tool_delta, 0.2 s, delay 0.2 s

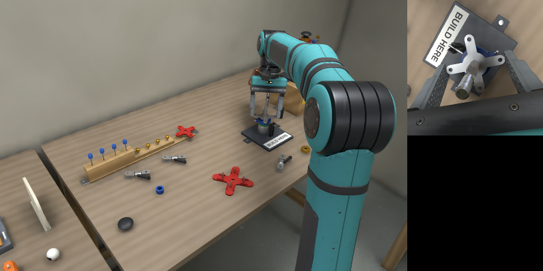R 216 569 916, -3 94 -34, -100 0 9, 76. Camera 1499, 1 59 81, 100 -2 0

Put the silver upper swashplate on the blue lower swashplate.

R500500501500500500510
